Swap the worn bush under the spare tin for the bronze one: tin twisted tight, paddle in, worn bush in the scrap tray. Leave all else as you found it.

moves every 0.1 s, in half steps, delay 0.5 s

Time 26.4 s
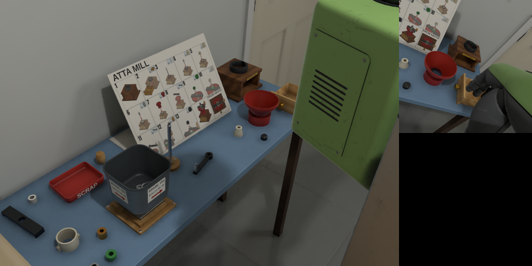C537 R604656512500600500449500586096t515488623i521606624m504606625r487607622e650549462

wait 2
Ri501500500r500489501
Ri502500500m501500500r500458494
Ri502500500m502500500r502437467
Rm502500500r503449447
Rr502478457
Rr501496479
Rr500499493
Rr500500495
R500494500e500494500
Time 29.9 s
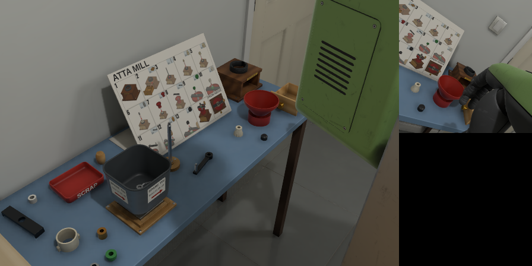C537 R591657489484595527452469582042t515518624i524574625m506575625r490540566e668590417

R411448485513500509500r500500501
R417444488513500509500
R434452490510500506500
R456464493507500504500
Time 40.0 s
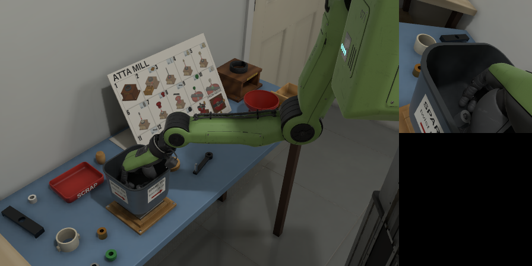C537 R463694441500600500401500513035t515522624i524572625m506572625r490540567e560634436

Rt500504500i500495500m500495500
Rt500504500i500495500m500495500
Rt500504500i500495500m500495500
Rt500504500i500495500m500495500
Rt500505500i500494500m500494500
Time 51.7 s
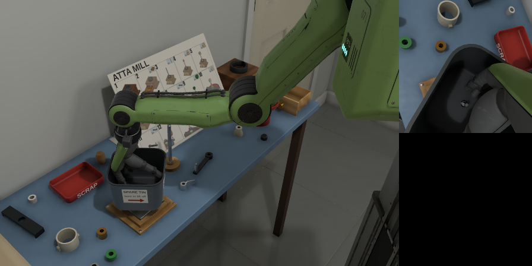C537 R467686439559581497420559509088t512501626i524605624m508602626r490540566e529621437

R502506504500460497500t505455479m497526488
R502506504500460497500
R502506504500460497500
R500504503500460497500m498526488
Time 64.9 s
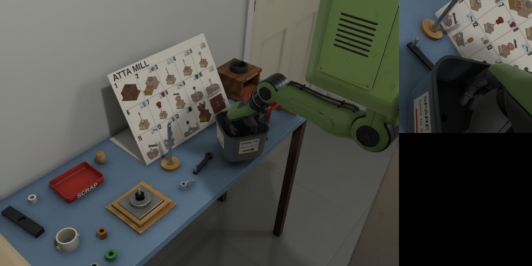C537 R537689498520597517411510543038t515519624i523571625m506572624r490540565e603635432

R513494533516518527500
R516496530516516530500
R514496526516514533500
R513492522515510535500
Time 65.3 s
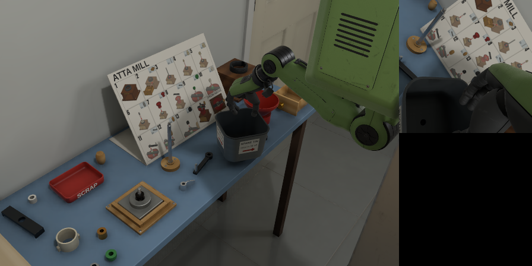C537 R537668499518597518412508546041t515518625i523575626m506575625r490540566e603635434

R512488513513506536500
R512484508511504536500
R511480502508500536500
R510476498506498538500
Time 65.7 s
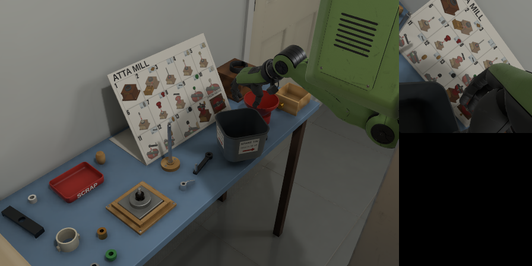C537 R539664506502596527418486556042t515518625i523575626m506575625r490540566e614634434

R508480494505496531500
R507484493501496523500
R502492494501498511500
R500498497502498504500
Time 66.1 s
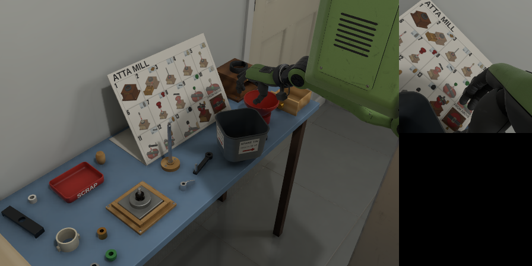C537 R540662509479591536429461558042t515518625i523575626m506575625r490540566e627630434

hold
R500500500500500500500
hold
hold
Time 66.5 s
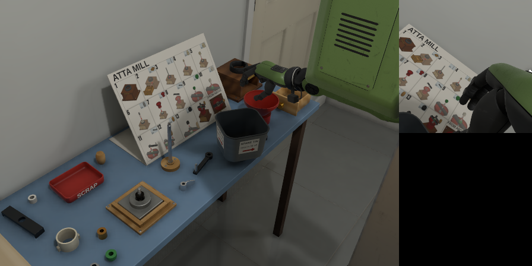C537 R542657508459583538438444555042t515518625i523575626m506575625r490540566e637626435

B501500505
B502500514
B503500526
R496500502 B504500536
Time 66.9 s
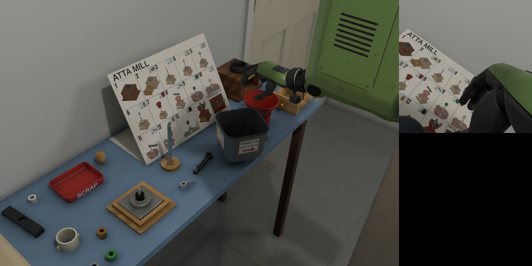C537 R542657508457582538439443554042t515518625i523575626m506575625r490540566e638625435

B505500546
B507500555
R499500499 B508500563
B508501569
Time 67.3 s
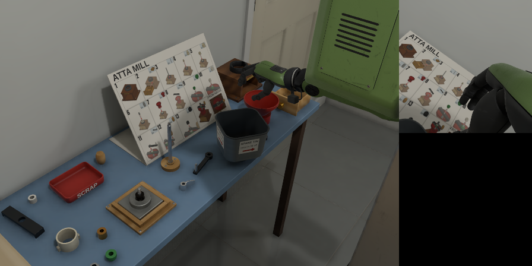C537 R539657507456582537437443553042t515518625i523575626m506575625r490540566e637625436

B509501575
B510501578
B510501580
R499500499 B509501581
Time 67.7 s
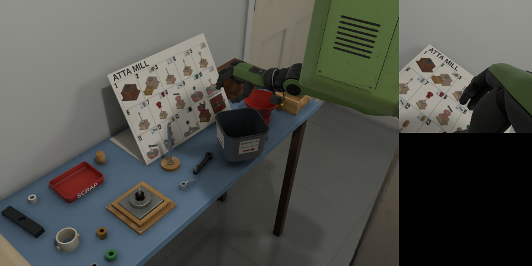C537 R521657502451582530431442543042t515518625i523575626m506575625r490540566e629625444

B510501581
B510501578
B509501574
B508501569
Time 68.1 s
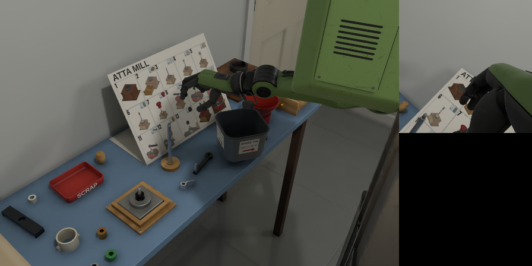C537 R495657488446582519423443527042t515518625i523575626m506575625r490540566e613625456

B507501562
B507501554
B506501546
B504500536
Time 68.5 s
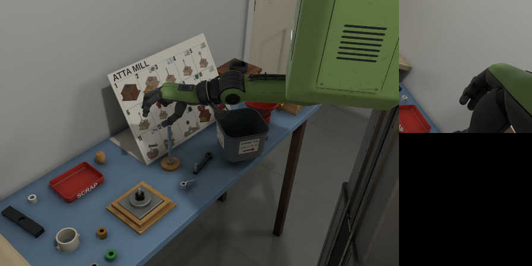C537 R471657468443582506418443508042t515518625i523575626m506575625r490540566e594625464

B503500525
R503498503 B502500515
hold
hold
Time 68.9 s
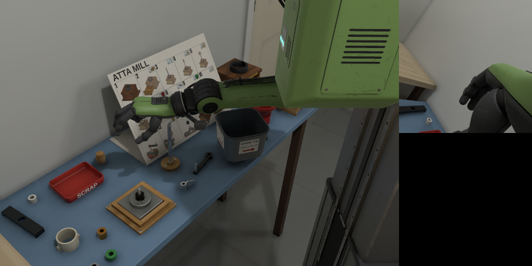C537 R457657449443582495418443493042t515518625i523575626m506575625r490540566e578625468

hold
hold
hold
R500516503501504493500
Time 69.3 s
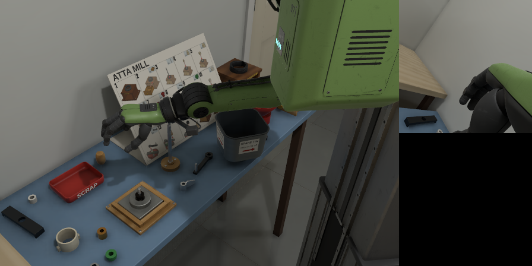C537 R452657442443582491419443488042t515518625i523575626m506575625r490540566e570625468

R499532507501508484500
R502546510502512477500
R505556510503512470500
R509562508502514467500
R512558505502514467500
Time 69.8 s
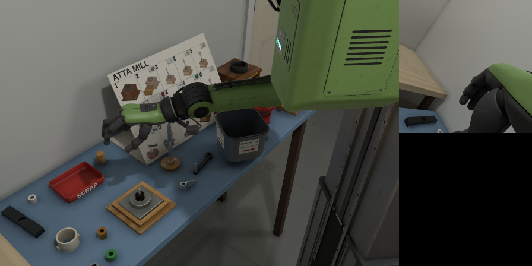C537 R453656442443582491419443488042t515518625i523575626m506575625r490540566e570625469

R516556501501512466500
R517554499501512466500
R521552497500510467500
R524544494500510467500
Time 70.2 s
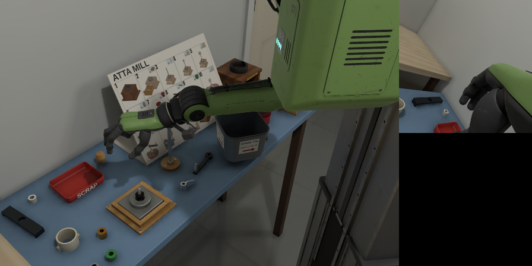C537 R454666444456590496410456494042t515518625i523575626m506575625r490540566e568627465

R521534492500508473500
R514522494500504482500
R508512497500502492500
hold
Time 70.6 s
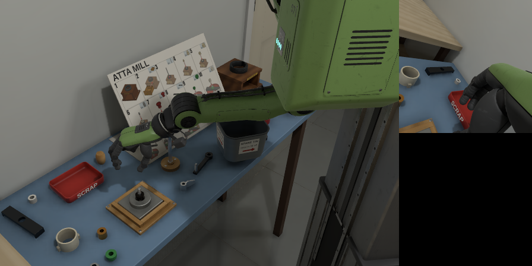C537 R458679445479598500402479502042t515518625i523575626m506575625r490540566e563630459

hold
hold
R500520492501496499500
R499538483501494499500
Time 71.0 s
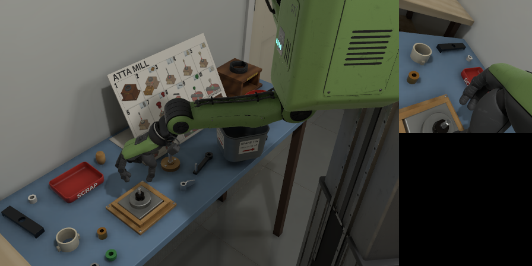C537 R463687443499600500400499508042t515518625i523575626m506575625r490540566e560632455

R499546486500494500500
R500542494
R500536500
R501528501
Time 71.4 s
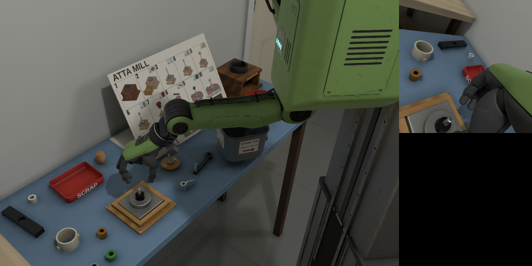C537 R463687443500600500400500508042t515518625i523575626m506575625r490540566e560632455

R500516500
hold
hold
hold
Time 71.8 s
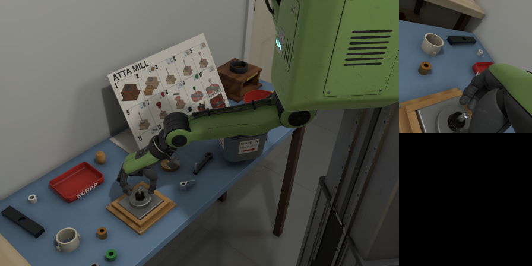C537 R463697441500600500400500504042t515518625i523575626m506575625r490540566e559633451

Rt500507500i500495500m500495500
hold
Rt500506500i500494500m500495500
Rt500506500i500494500m500495500
